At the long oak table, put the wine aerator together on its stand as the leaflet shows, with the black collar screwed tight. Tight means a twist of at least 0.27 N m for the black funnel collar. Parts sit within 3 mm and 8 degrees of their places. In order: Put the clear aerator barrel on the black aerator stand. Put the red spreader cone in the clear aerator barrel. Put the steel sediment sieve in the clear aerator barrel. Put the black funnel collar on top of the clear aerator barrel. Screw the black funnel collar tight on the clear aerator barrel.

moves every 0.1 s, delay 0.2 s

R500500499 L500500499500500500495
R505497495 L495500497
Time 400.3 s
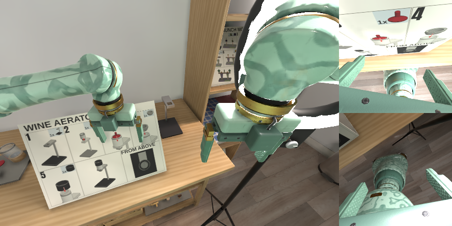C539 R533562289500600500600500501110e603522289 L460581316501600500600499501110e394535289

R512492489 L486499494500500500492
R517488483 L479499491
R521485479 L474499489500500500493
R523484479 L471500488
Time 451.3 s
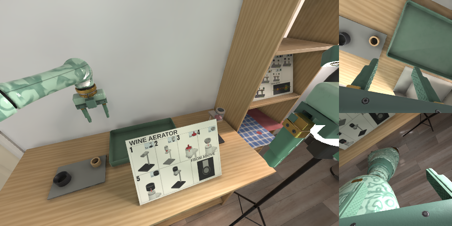C539 R555548278500600501600500501110e623520272 L419595359500600500589500546063e394541292

hold
L502500501500500500500
hold
L500499499
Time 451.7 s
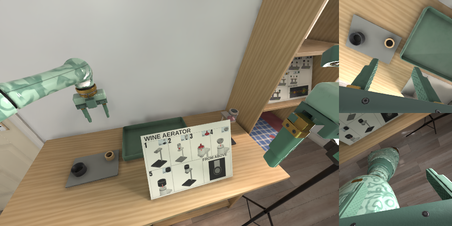C539 R555548278500600501600500501110e622520272 L419595359500600500589500546063e394541291

hold
hold
hold
hold
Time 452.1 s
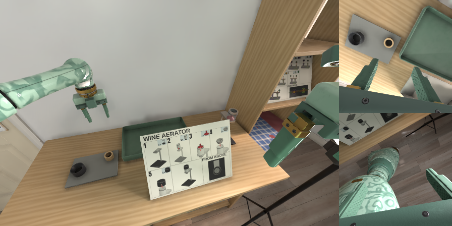C539 R555548278500600501600500501110e622520272 L419594359500600500589500546063e394541291

hold
hold
L494508495500498500504
L488518490500497500505
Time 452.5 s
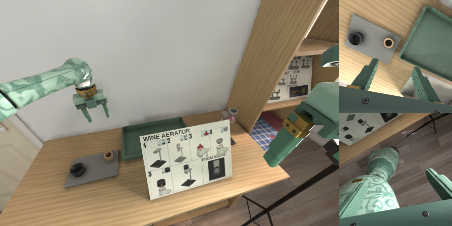C539 R555548278500600501600500501110e622520272 L419594359500600500589500546063e393541291

L480528485500495500500
L474535481500493500504
L472539479500492500500
L472539478500492500504
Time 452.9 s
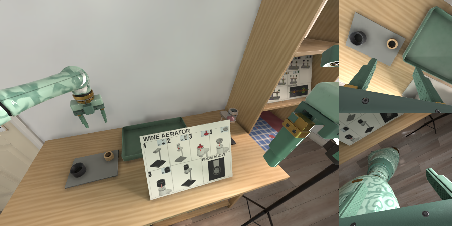C539 R555548278500600501600500501110e622520272 L414602355500600500586500550068e389545288

L472540478500492500500
L472540478501493500504
L472540478501493500500
L471540478500492500500
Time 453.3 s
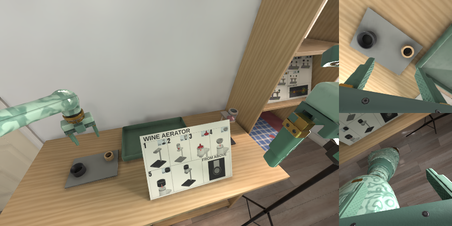C539 R555548278500600501600500501110e622520272 L402620346500600500579500561076e380552278

L472539479500492500500
L474537480500493500500
L479530483500495500500
L485520488500497501505
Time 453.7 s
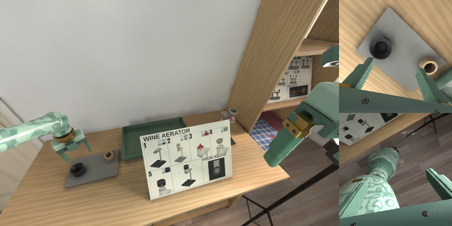C539 R555548278500600501600500501110e622520272 L388640336500600500571500571080e375560269

L492510494
L498503498
hold
hold
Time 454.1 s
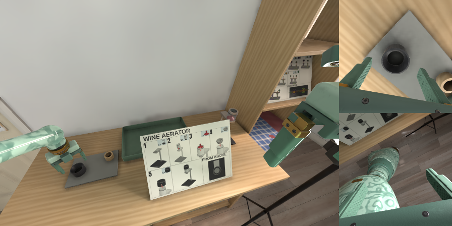C539 R555548278500600501600500501110e622520272 L383647332500600500568500573085e374562267

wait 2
L500509500500500500503
L501518500
L501521500500500500494
L500520500
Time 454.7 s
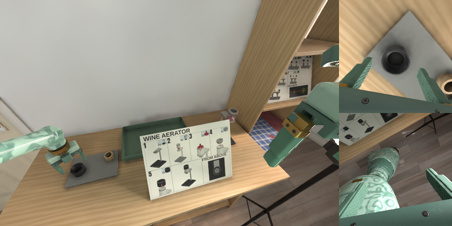C539 R555548278500600501600500501110e622520272 L382649332500600500568500573088e375562268

L500515499
L500508499
L500503500
hold
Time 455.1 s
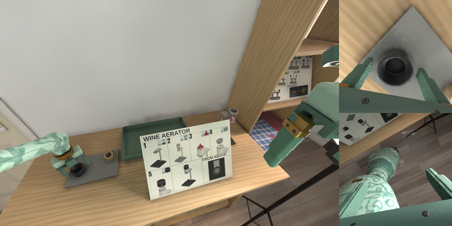C539 R555548278500600501600500501110e622520272 L383658332500600500568500573082e378567269

hold
L500500499501500500469
hold
L500499500500500500500
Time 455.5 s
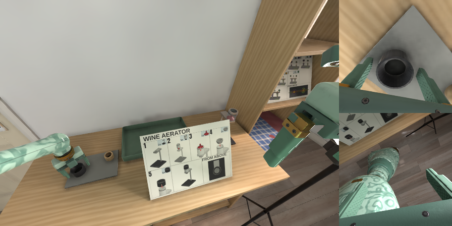C539 R555548278500600501600500501110e622520272 L383659332500600500568500574080e378567269

L500499500
hold
hold
L500491500500500500490
L500480501
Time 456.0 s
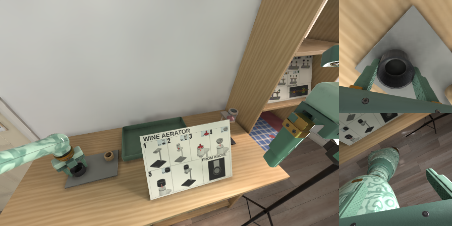C539 R555548278500600501600500501110e622520272 L383658332500600500568500574059e378567269

L502469502500497500500e491481497
L506460504500493500500
L512455509500489499500
L516453514500484499500
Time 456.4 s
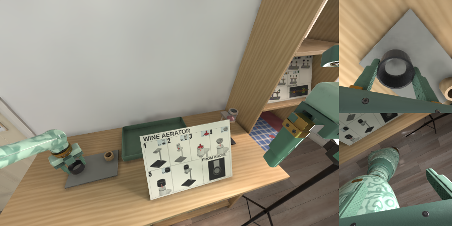C539 R555548278500600501600500501110e622520272 L383648332500600501565500576058e374560268

L521455518499482500500
L525457521499482500500
L527459523500482500500
L527459523501482500500
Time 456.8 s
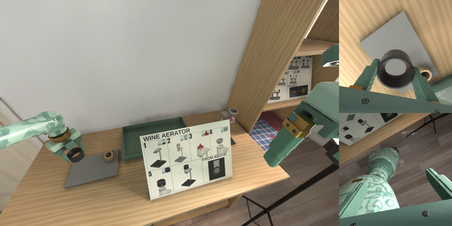C539 R555548278500600501600500501110e622520272 L390631338500600500549500587058e374555270

L527459522500483500500
L527460522500483500500
L527461522500483500500
L525462521501483500500
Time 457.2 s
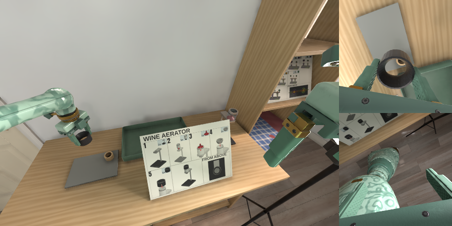C539 R555548278500600501600500501110e622520272 L401613347500600500524500597058e380548279

L520470517501487500500
L514479511500491500500
L508488506500495500500
hold
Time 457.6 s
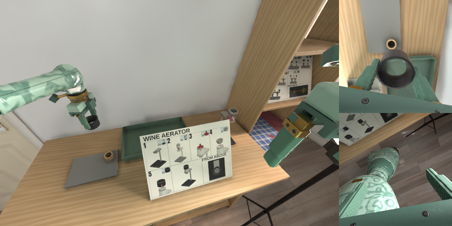C539 R555548278500600501600500501110e622520272 L412596357500600500499500600058e390540289

hold
hold
B501498497
B503493489
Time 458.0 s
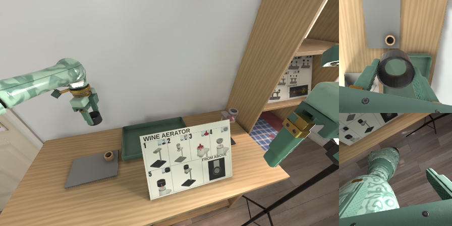C539 R555548278500600501600500501110e622520272 L414594358500600500496500600058e391539289

B507486477
B510479464
B513472453
B515466444
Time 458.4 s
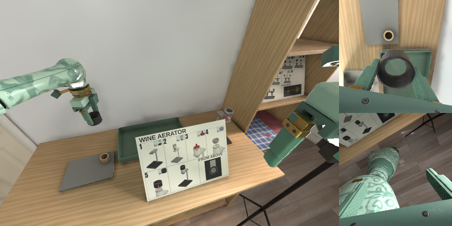C539 R555548278501600501600499501110e625520271 L414594358501600500496500600058e394539292

B517462436
B518458430
B519455427
B519454425
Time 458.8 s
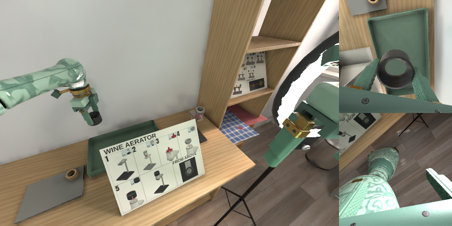C539 R555548278500600501600500501110e622520272 L414594358500600500496500600058e391539289

B519454425
B519456427
B518459431
B516463439
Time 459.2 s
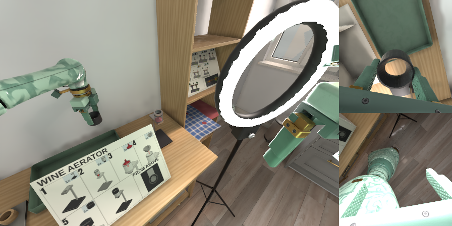C539 R555548278500600501600500501110e625520269 L414594358500600500496500600058e395539293

B514468449
B511475459
B508482469
B505489482
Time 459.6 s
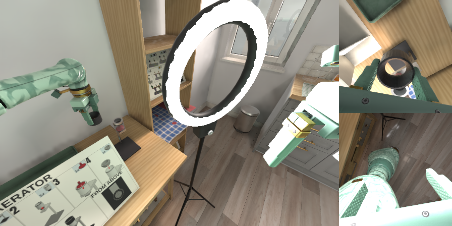C539 R555548278500600501600500501110e621520271 L413594358500600500496500600058e390539289

hold
hold
hold
hold
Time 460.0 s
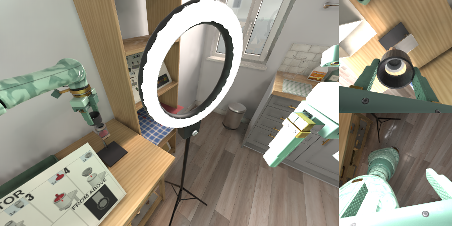C539 R555548278500600501600500501110e621520271 L413594358500600500496500600058e390539289

hold
hold
hold
L506506500
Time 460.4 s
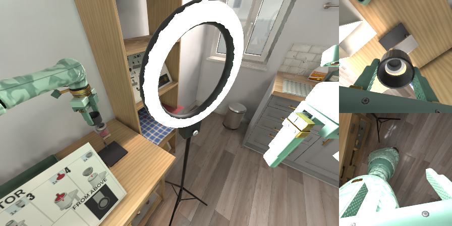C539 R555548278500600501600500501110e622520271 L414594358500600500496500600058e390539289

L512512501
L510513501
L505511500
L501510499
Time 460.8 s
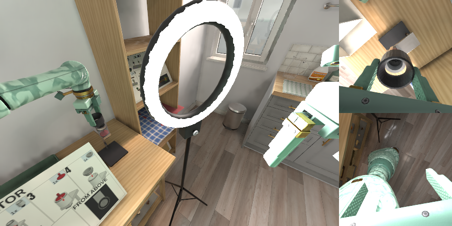C539 R555548278500600501600500501110e622520272 L416597358500600500496500600058e392540290

L500509499
L500508499
L500507500
L500504500
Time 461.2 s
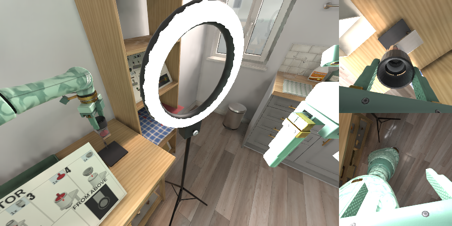C539 R555548278500600501600500501110e622520272 L418602358500600500496500600058e392543291

L500502499
hold
hold
L500502500500516500500
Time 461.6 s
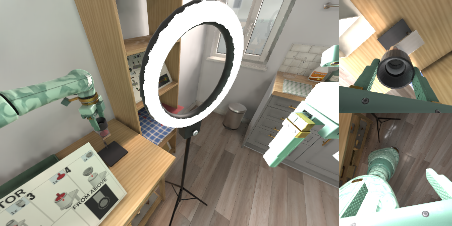C539 R555548278500600501600500501110e622520272 L417603358500600500496500600058e392544291

L500502499499533500500
L500502499499545500500
L500503499499552500500
L500503499499554499500
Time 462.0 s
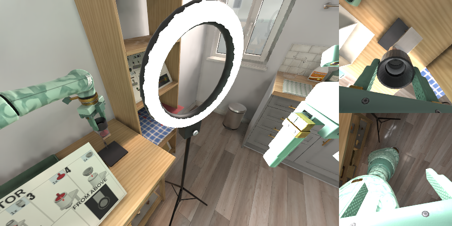C539 R555548278500600501600500501110e622520272 L417603358500600500528500596058e392545291

L500503498499554499500
L500503498499554500500
L500503498498554500500
L500503498498555499500
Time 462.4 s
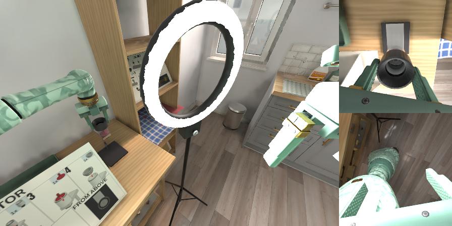C539 R555548278500600501600500501110e622520272 L417603358500600501589500546058e392549290

L500503498498555500500
L500503498498555500500
L499503498498554500500
L499503498498554500500
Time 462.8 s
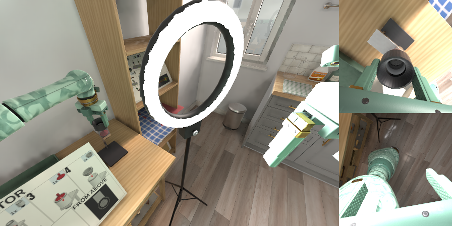C539 R555548278500600501600500501110e622520272 L417603358500600502597500475058e392552290

L500503498498555501500
L500503498498555501500
L500503499498555501500
L500503499497555501500
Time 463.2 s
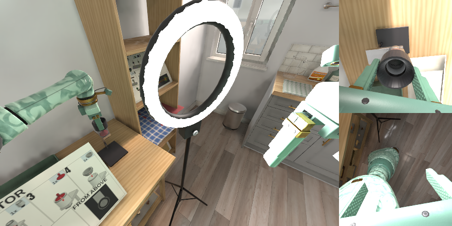C539 R555548278500600501600500501110e622520272 L417603358500600502548501412058e393555289

L500504499498555501500
L500504498498555500500
L500504498498555500500
L500504498498555501500
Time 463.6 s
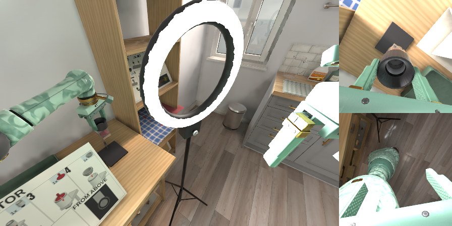C539 R555548278500600501600500501110e622520272 L417603359500600501467501406058e394558290

L500504498498555501500
L500504499498555500500
L500504499498555500500
L500504498499555500500
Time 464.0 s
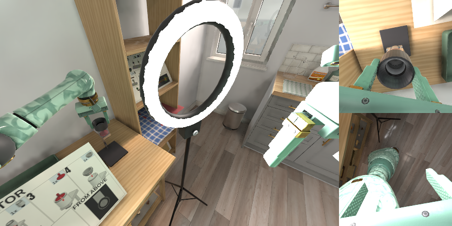C539 R555548278500600501600500501110e622520272 L417603359500600501405501469058e396561290

L500504498499553500500
L501504498499548500500
L501504498499539500500
L501504499499523500500
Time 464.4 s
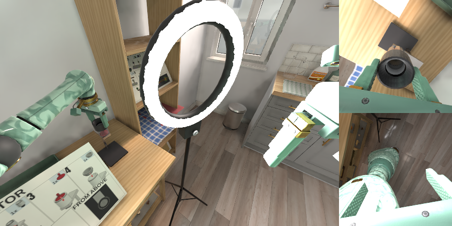C539 R555548278500600501600500501110e622520272 L417603359500600501412500547058e397564290

hold
hold
hold
L500504499499501500514
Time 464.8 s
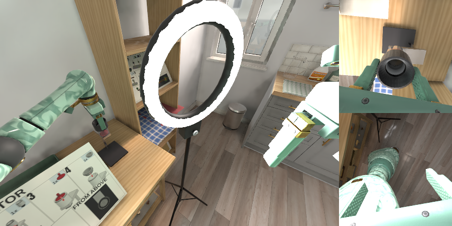C539 R555548278500600501600500501110e622520272 L417603359500600501429499570058e398565290

hold
hold
hold
L501499499500488500500
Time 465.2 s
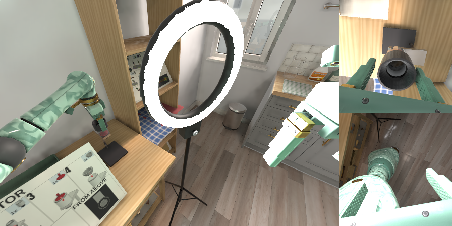C539 R555548278500600501600500501110e622520271 L417605358500600500429500571072e398565290

L500499499500468500500
L499499500501454501500
L500500500501450501500
L500499499501450500500
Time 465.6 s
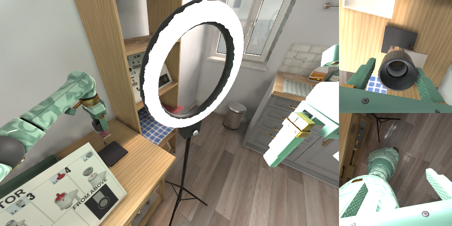C539 R555548278500600501600500501110e622520272 L417605358500600500415500553072e398564290

L500499499501450500500
L500499500500450501500
L500499500500450501500
L500500500501450500500
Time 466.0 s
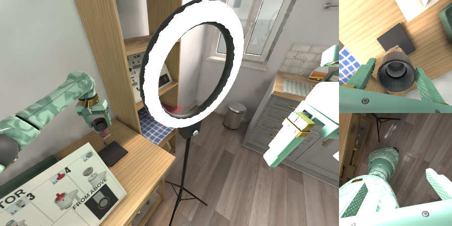C539 R555548278500600501600500501110e622520272 L417605358500600500402500479072e396562290

L499500499501450500500
L499499499501450500500
L500499500501450500500
L500499500500450501500
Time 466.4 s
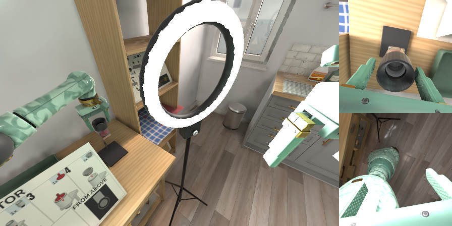C539 R555548278500600501600500501110e622520272 L417605358500600500444500417072e395559290

L500499500500450501500
L500499499501450500500
L500499499501450500500
L500500499500450500500
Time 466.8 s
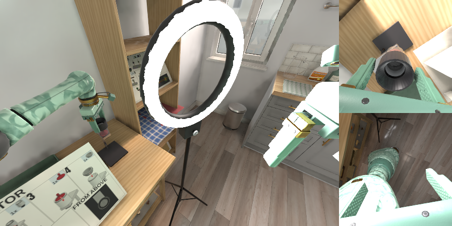C539 R555548278500600501600500501110e622520272 L417605358500600500518500402072e394556290

L500500500501450500500
L500500500501450500500
L500499500501450500500
L499499499500450500500
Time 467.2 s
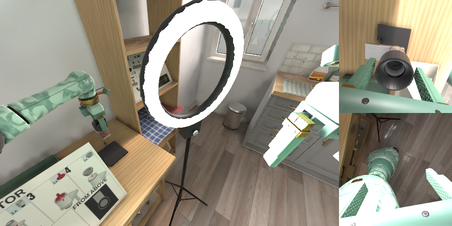C539 R555548278500600501600500501110e622520272 L417605358500600500586500450072e393553290

L500499499500450500500
L500499500501458500500
L500499500501471500500
L500499499500483500500
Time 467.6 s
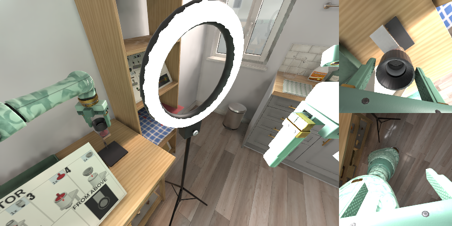C539 R555548278500600501600500501110e622520272 L417605358500600500599500514072e393551290

hold
L500500500500499500500
hold
L500500499500500500479
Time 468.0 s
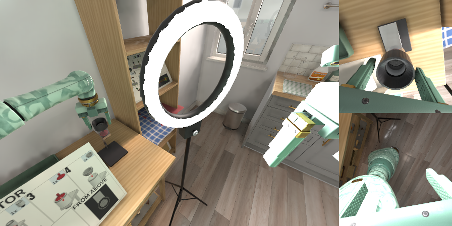C539 R555548278500600501600500501110e622520272 L417604358500600500590500543072e393550290

hold
hold
hold
L500499500500509500500
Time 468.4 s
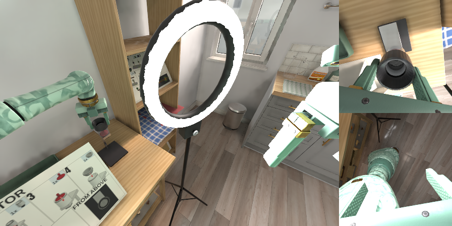C539 R555548278500600501600500501110e622520272 L417605358500600500590500543059e393550290

L500500500500524500490
L500500500500537500500
L500500500499546500500
L500500500499550500500
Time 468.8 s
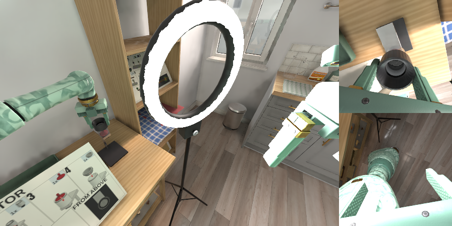C539 R555548278500600501600500501110e622520272 L417605358500600500596500527059e393551290

L501500499499552500500
L501500499499552499500
L501500499499552499500
L501500499499552499500
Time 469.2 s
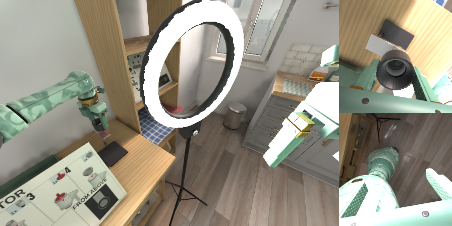C539 R555548278500600501600500501110e622520271 L417605358500600500589501455059e393553290

L501500498499552500500
L501500498498552500500
L501500498498553499500
L501501498498553499500
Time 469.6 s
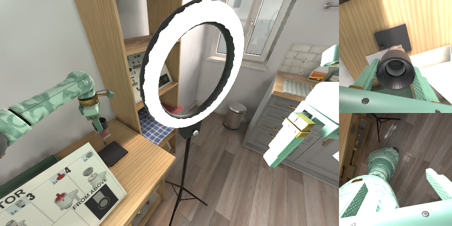C539 R555548278500600501600500501110e622520271 L417604358499600501521501402059e394557290

L501501498498552500500
L501501497498552500500
L501501497498552500500
L500501498498553500500
